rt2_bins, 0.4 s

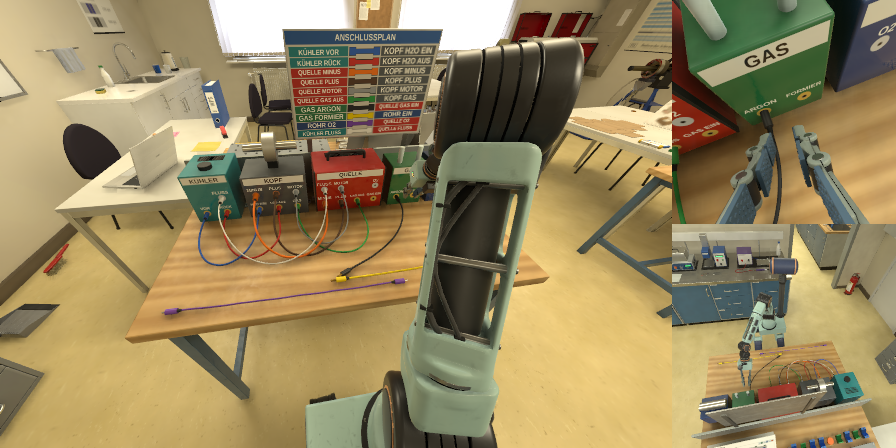R 626 -244 105, 58 -8 -81, -13 -99 0, 25. Base. Head -9 41. Camera 3 122 547, 74 -11 -66, -15 -99 0

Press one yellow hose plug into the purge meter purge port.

0 91 98 131 130 130 72 209 128 128 128 128 128
